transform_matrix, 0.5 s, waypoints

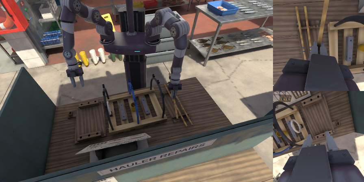R 475 -315 333, 34 6 -94, 18 -98 1, 48. L 400 373 166, 38 4 -93, 8 -100 -1, 11. Base. Camera 1114 207 1033, -65 -11 -75, -11 99 -5
right matrix: 0.923 0.178 0.340 0.475 0.169 -0.984 0.056 -0.315 0.344 0.006 -0.939 0.333; gripper: 0.048
left matrix: 0.922 0.080 0.378 0.400 0.072 -0.997 0.036 0.373 0.379 -0.006 -0.925 0.166; gripper: 0.011
base: 0.000 0.000 0.000

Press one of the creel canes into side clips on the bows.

right matrix: 0.923 0.178 0.341 0.475 0.169 -0.984 0.056 -0.315 0.345 0.006 -0.939 0.333
left matrix: 0.876 -0.321 0.360 0.398 -0.298 -0.947 -0.119 0.346 0.379 -0.003 -0.925 0.311; gripper: 0.000
